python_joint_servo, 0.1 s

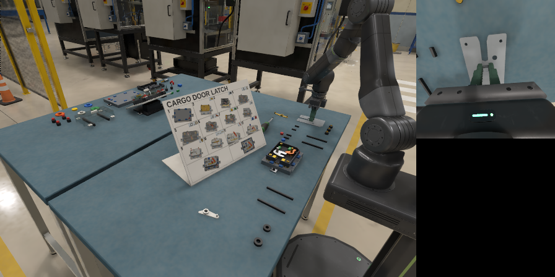R joints 40 41 96 0 43 -43, 364 -343 19, 0 0 -100, 4 -100 0, 14. Torso joints 487. Base. Camera 141 887 553, 51 -69 -52, -80 -60 2
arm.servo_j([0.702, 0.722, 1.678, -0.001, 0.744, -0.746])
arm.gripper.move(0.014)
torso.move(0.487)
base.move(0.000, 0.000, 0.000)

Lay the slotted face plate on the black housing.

arm.servo_j([0.695, 0.646, 1.667, -0.001, 0.830, -0.753])
arm.gripper.move(0.000)
